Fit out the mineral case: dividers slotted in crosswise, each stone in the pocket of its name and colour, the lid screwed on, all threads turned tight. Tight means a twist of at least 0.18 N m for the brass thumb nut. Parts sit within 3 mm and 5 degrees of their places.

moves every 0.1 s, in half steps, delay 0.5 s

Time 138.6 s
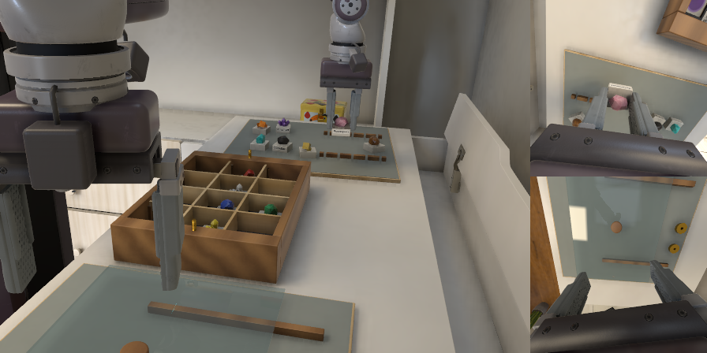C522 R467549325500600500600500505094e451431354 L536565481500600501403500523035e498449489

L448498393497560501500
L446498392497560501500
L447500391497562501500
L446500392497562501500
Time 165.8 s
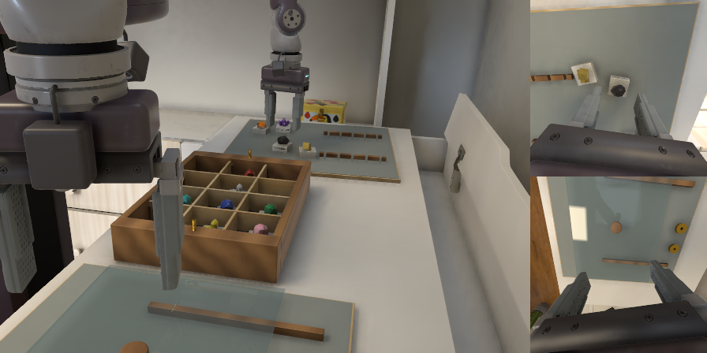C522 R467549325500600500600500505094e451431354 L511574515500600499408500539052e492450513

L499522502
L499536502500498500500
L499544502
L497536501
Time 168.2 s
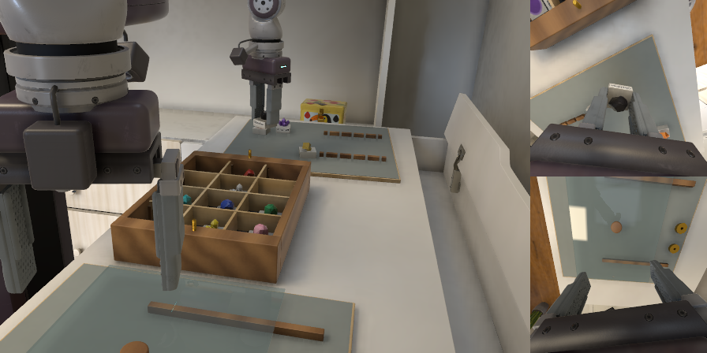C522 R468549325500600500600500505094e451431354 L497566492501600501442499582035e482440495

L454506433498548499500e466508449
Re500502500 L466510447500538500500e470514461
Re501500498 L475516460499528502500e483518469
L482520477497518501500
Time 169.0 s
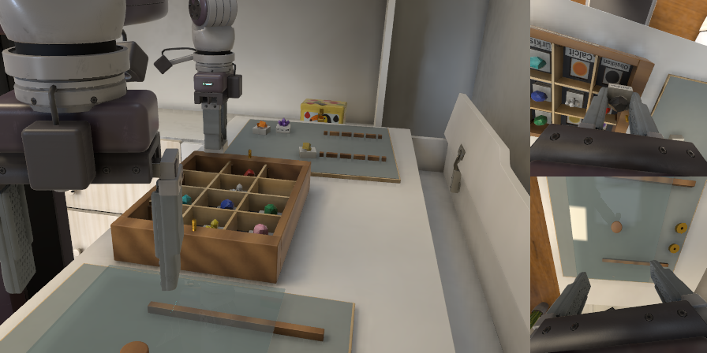C522 R467549325500600500600500505094e451430354 L477568459500600501519499598035e467443469

hold
L499508504
L501520504
L501528503e518526483
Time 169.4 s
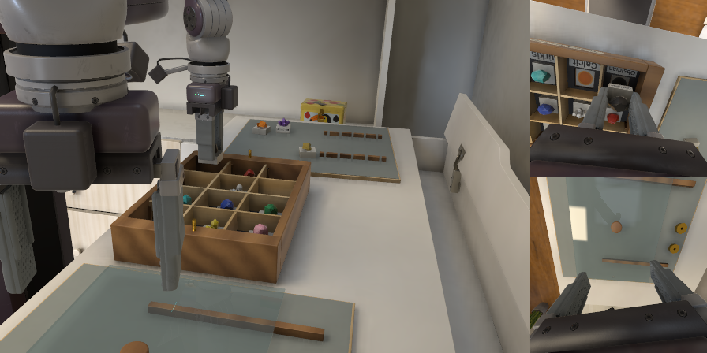C522 R467549325500600500600500505094e451430354 L476571457500600500522500598035e467446467

L499532502e523528474
L499528502e518526476
L499522502e514520483
L497516503
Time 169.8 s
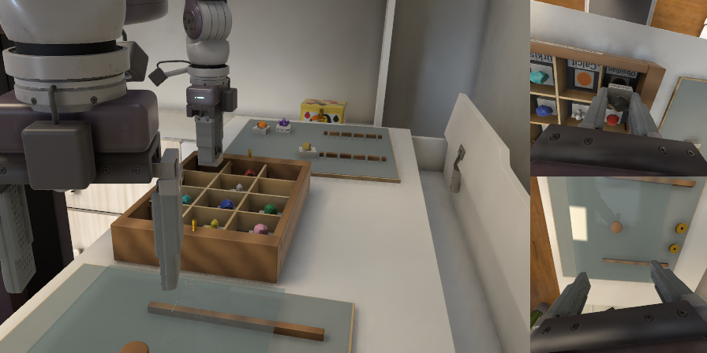C522 R467549325500600500600500505094e451430354 L476574457500600500522500598035e468448467

L497510503
L499508502
L500506500
hold
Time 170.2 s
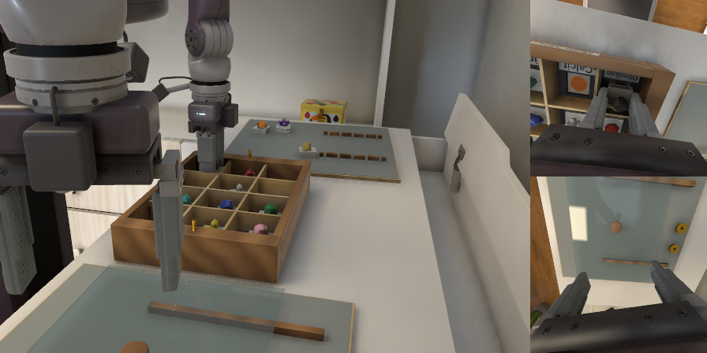C522 R468549325500600500600500505094e451430354 L476580457500600500522500598035e472453462

hold
hold
L499502502500500500510
L499502502500500500505
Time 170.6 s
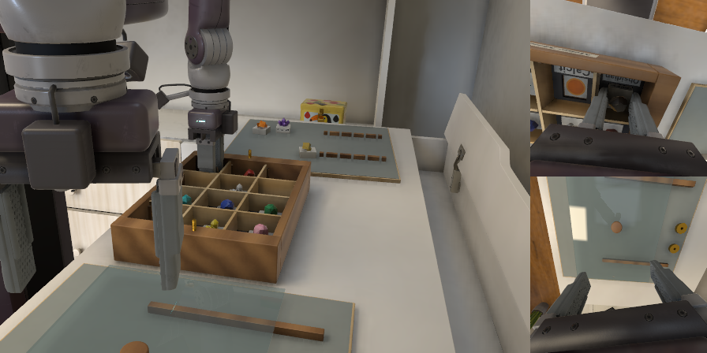C522 R467549325500600500600500505094e451430354 L476582457500600500522500598035e473456461

hold
hold
L499494504
Re498500499 L497470503e504472493
Re499502502 L497446503e504446493
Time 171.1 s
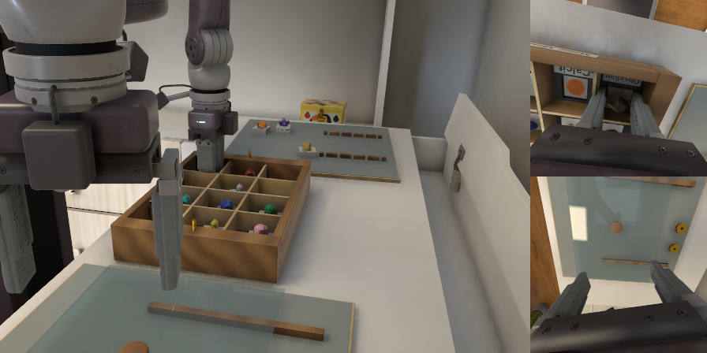C522 R467549325500600500600500505094e451430354 L476582457500600500522500597040e473456461

Re499502504 L500430500e501432498
Re499502504 L500428506500502500500e501430503
Re499502504 L506446527500514500500e514446515
Re499502504 L513468552500526500500e527468534
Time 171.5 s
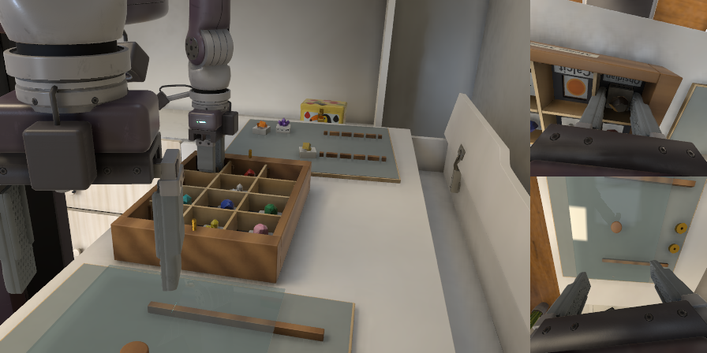C522 R468549325500600500600500505094e451430354 L476580458500600500522500597040e473453461

L519484578500540500500
L523492598502552501500
L525498611502558501500
L526498615501560498500
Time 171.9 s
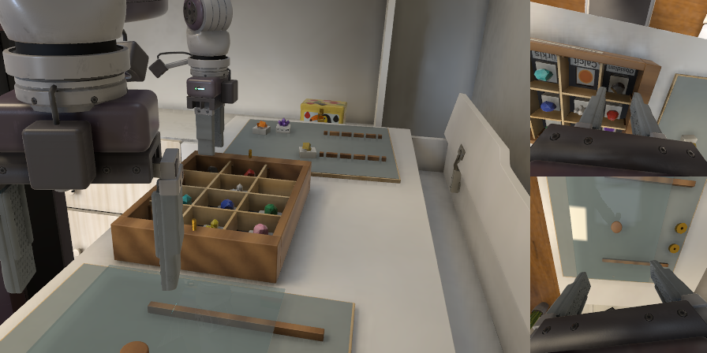C522 R467549325500600500600500505094e451431354 L477566460500600499527500596040e475440462

L526500615501560498500
L528500616503560499500
L528500616503562497500
L529500614503562497500
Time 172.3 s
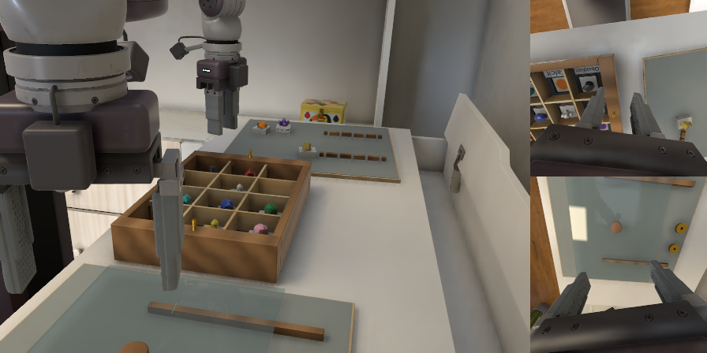C522 R468549325500600500600500505094e451431355 L482564480499600499559501581040e485438479

L528500616504562499500
L529502614503560499500
L530504610503558499500
L528506608503556499500
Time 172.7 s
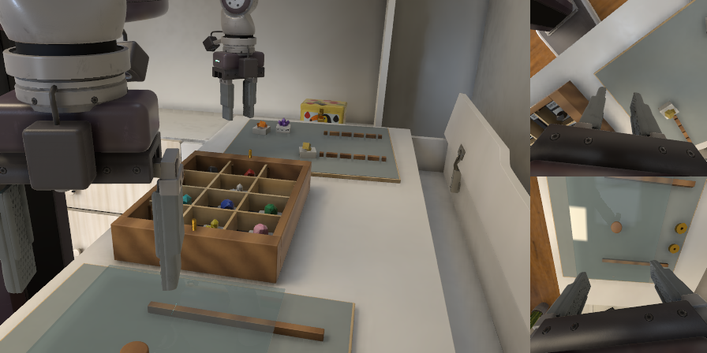C522 R467549325500600500600500505094e451431354 L488565505500600498589501546040e491438506

L526508596503550499500
L524512583503542499500
L519520565503532499500
L511526544502522501500
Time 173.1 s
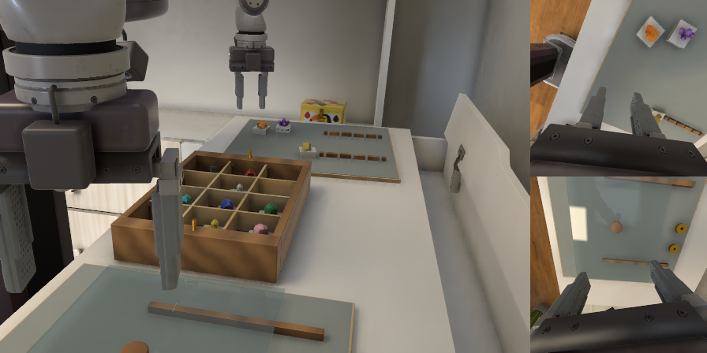C522 R467549326500600500600500505094e451431354 L494565529500600499600500502040e489439528

L507524523500512500500
L503520509
L501512503
L499504502
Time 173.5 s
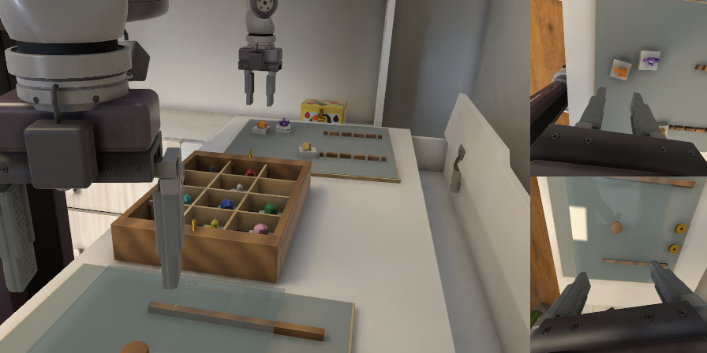C522 R468549326500600500600500505094e451431354 L498569546500600499596500471040e492442543

hold
hold
hold
L500500500
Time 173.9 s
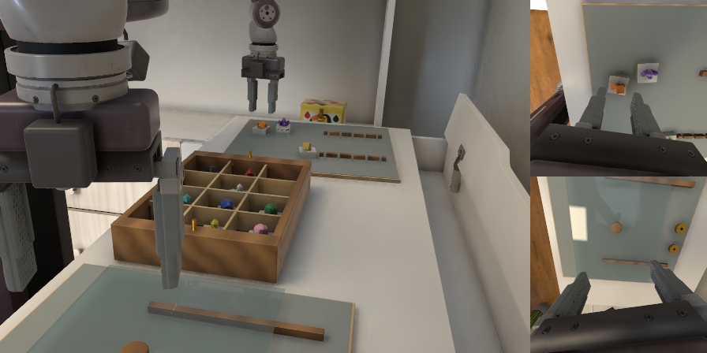C522 R468549326500600500600500505094e451431355 L499574549500600499594500466040e493447546

L500502500
L497510501
L497522503
L497536503503500499500
L497544503
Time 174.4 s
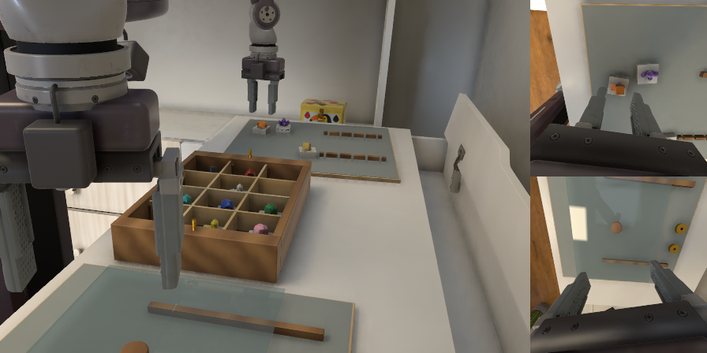C522 R468549326500600500600500505094e451431355 L499574549500600499594500466040e493447545

L499534502
L500520500500500500460
L499508502
hold
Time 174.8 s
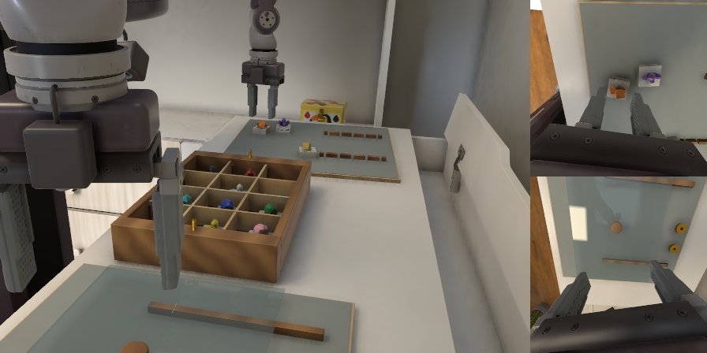C522 R468549326500600500600500505094e451431354 L499579550500600500594500466040e492453545

L497502501
L497500501
L497488501
L497470501
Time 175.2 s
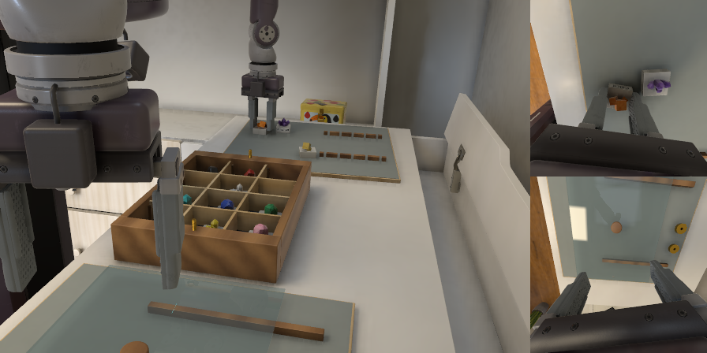C522 R468549326500600500600500505094e451431355 L499584550500600500594500466035e492458544

L498450499
L497436495500498500500
L492436479499490502500
L486444458497480501500
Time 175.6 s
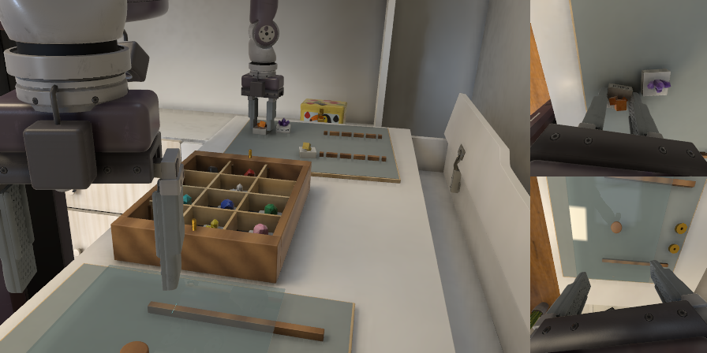C522 R468549326500600500600500505094e451431355 L499584550500600500594500466035e491457544

L479462428498468499500
L473480401500456500500
Re500498500 L467492387500450500500e467494399
Re501500498 L464498383498448499500e474500404
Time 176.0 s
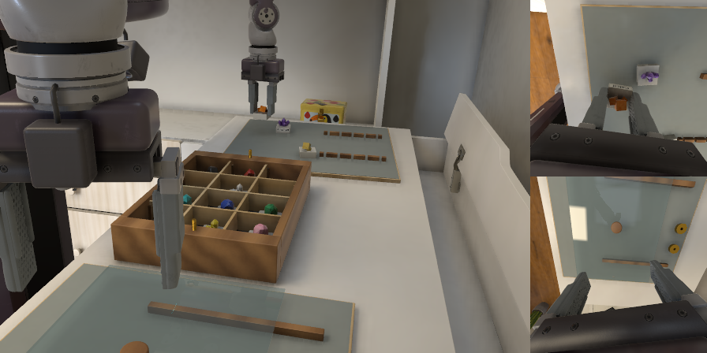C522 R467549326500600500600500505094e451431355 L499571548500600501595500469035e490445542

Re501500496 L462502383497448501500e484500407
Re501500498 L463502385499448502500e508498408
Re499500502 L469500387499448502500e505498399
L474498385498448499500e484498394
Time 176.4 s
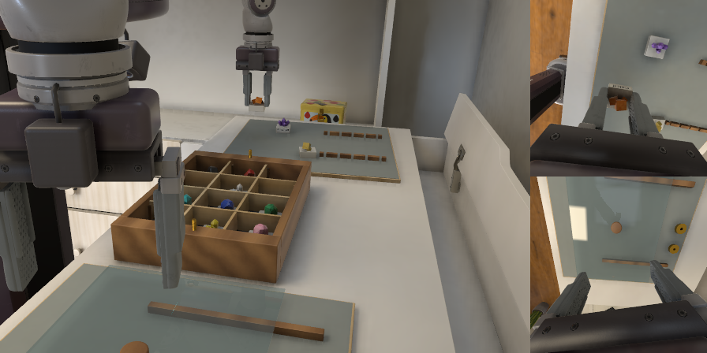C522 R467549326500600500600500505094e451431354 L495566529501600501600499499035e483440524

L470498383496448499500e470500396
L470498385496448501500e467500399
L470500385496446501500
L473500386496446499500
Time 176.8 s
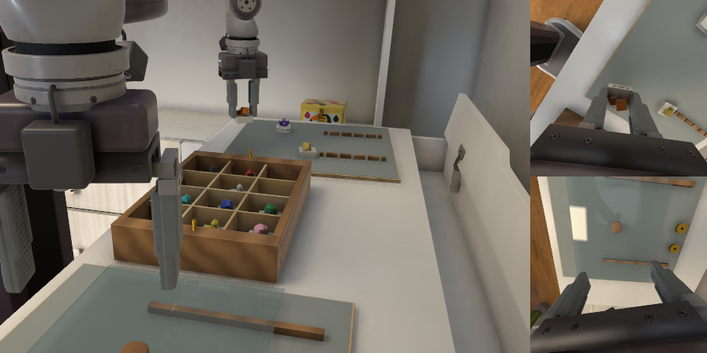C522 R468549326500600500600500505094e451431354 L487566503500600502593499537035e485439502

L475498389496448499500
L472498390497450501500
L477498396497456501500
L479502409497460501500
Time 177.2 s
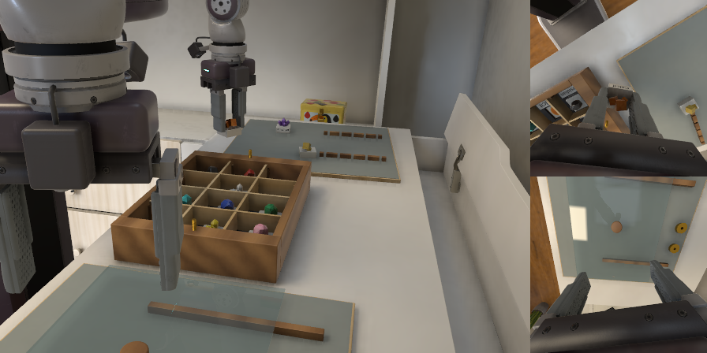C522 R467549325500600500600500505094e451431354 L481566477500600502571499571035e478439478

L483510429497468501500
L487516448497476501500
L493518468498486499500
L498516487498494499500
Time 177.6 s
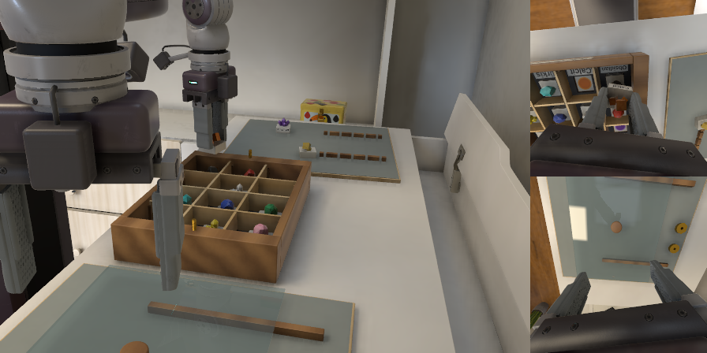C522 R467549325500600500600500505094e451431354 L475567453501600501541498591035e471440458

L499510496
L500504500
hold
hold
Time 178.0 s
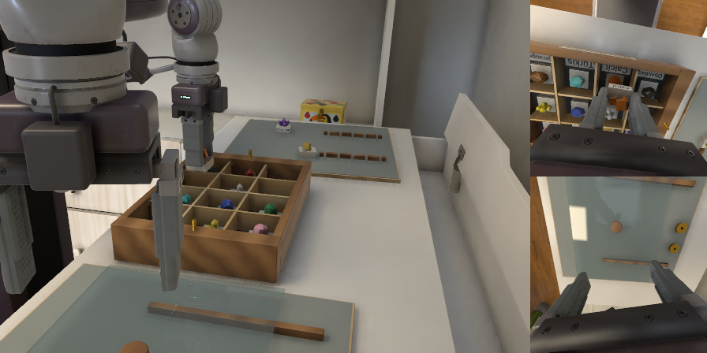C522 R467549325500600500600500505094e451431354 L472570442500600501523499597035e468443448

L497500501
hold
hold
L499508504
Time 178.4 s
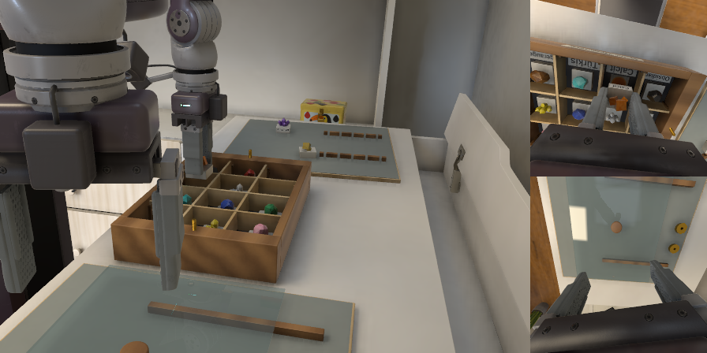C522 R467549325500600500600500505094e451431354 L472572441500600500522500597035e468445448

L496520505
L497528503498500499500
L497532501
L499526502
L499518502
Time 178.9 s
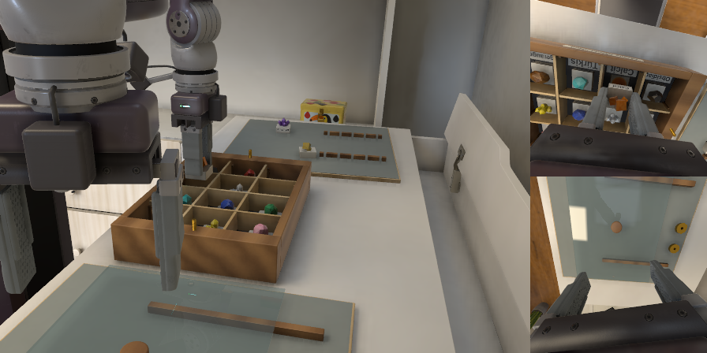C522 R467549325500600500600500505094e451431354 L472572441500600500522500597035e468446448

L499514502
L497512503
L497508501
L499506502
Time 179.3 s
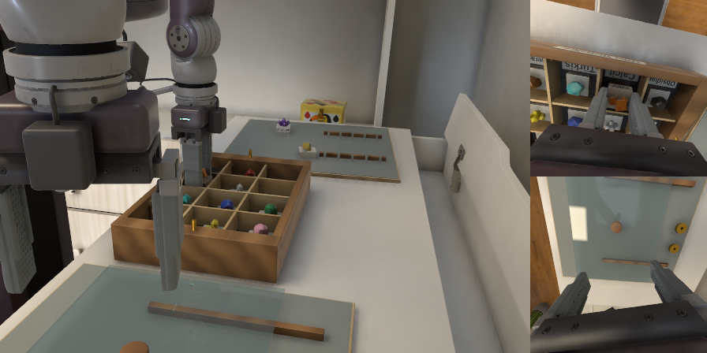C522 R467549325500600500600500505094e451431354 L472579441500600500522500597035e467453449

hold
hold
L499498502
hold
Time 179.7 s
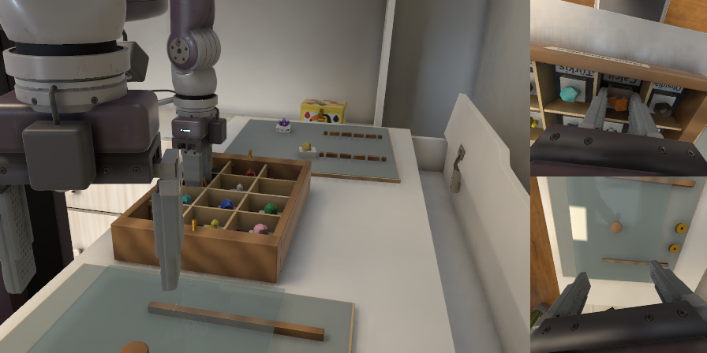C522 R467549325500600500600500505094e451431354 L472582441500600500522500597035e467456449

hold
hold
L497500501500500500510
L497500501500500500505
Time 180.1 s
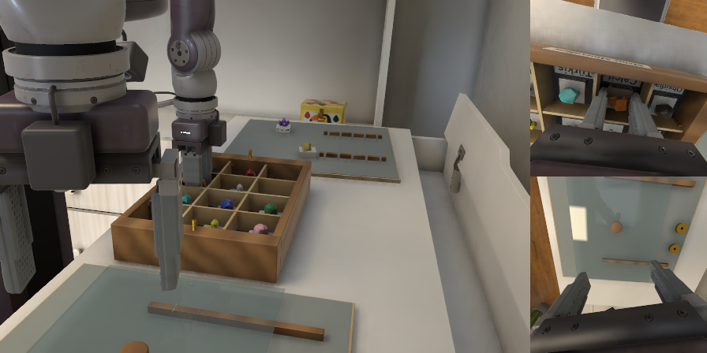C522 R467549325500600500600500505094e451431354 L472582441500600500522500597035e467456449

hold
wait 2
L499498504
L499488504
L499466502
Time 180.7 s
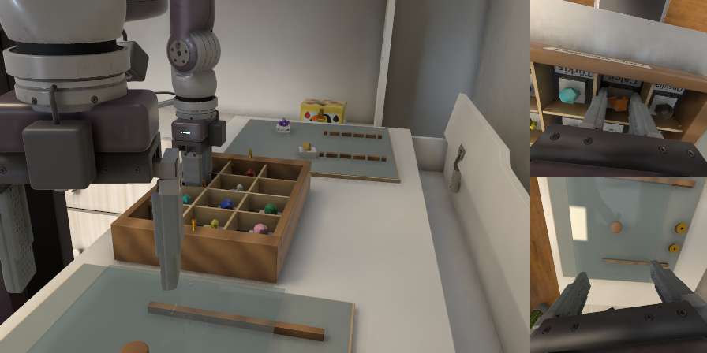C522 R467549325500600500600500505094e451431354 L472582441500600500522500597035e467456449

L499444502
L499430502
L502434513500496500500
L509454537500486500500
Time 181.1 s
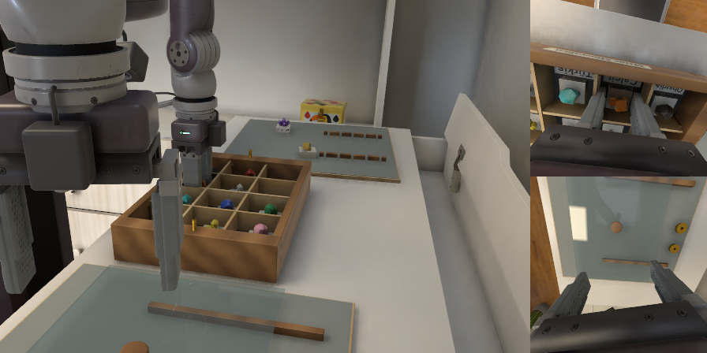C522 R467549325500600500600500505094e451431354 L472582441500600500522500597040e467455449

L520474563502474501500
L529488587502464501500
L534496603500456500512
L536500610500454500500
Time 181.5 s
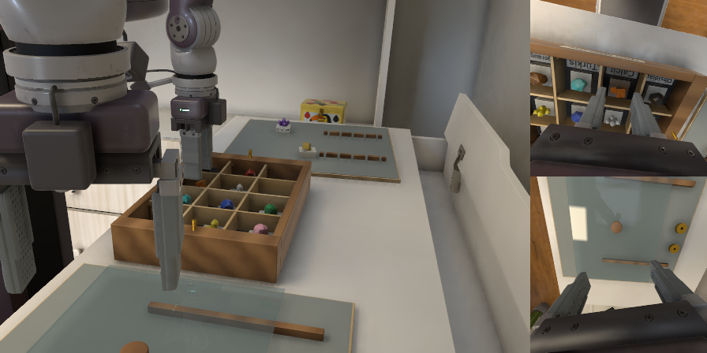C522 R467549325500600500600500505094e451431354 L472569441500600499522501598040e467442451

L535500612501452498500
L534500610503452499500
L536500610503454499500
L536502610503454499500
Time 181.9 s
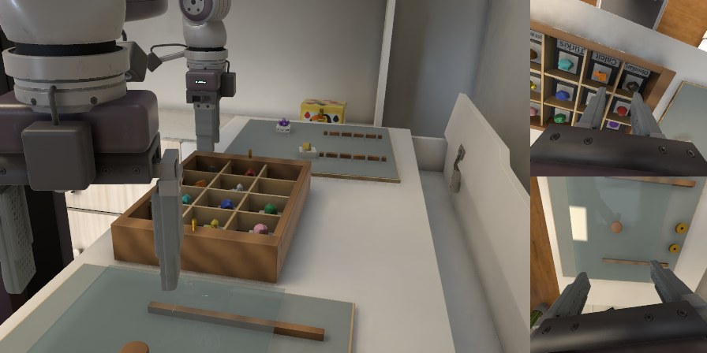C522 R468549325500600500600500505094e451431354 L478564455500600500501500600040e472438466

L538502611503452499500
L535502612502452501500
L535500612503452499500
L536500610503452499500
